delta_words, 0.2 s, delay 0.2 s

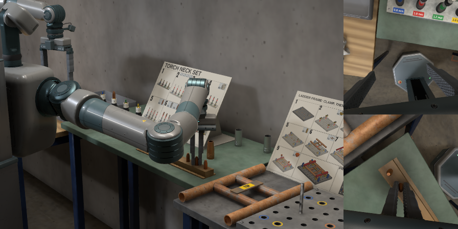R 82 718 1824, 0 100 0, -100 0 4, 12. L -470 516 2252, 0 100 0, 83 0 -55, 128. Base. Camera 757, 0 29 96, 100 1 0

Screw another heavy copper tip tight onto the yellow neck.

R left 3 up 31 away 7 ccw 13 close 5 L right 0 B500500500
